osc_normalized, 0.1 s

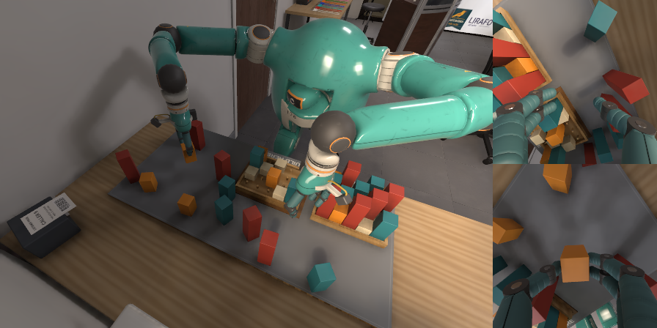R 502 -276 890, 1 1 -100, -62 -79 -1, 33, tips 0 -25 145, 12 25 146, -12 25 146. L 557 139 930, -2 0 -100, 88 -48 -2, 54, tips 0 36 145, 12 -35 147, -12 -35 147. Base. Camera 900 151 1406, -61 -31 -73, -48 88 2

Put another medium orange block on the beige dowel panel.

[-0.012, 0.073, 0.110, -0.003, 0.002, 0.056, 0.71, 0.000, 0.000, 0.000, 0.000, 0.000, 0.000, 0.000, 0.000, 0.000, 0.098, 0.095, -0.016, -0.007, 0.000, -0.101, 0.13, 0.000, 0.000, 0.000, 0.000, 0.000, 0.000, 0.000, 0.000, 0.000, 0.000, 0.000, 0.000]
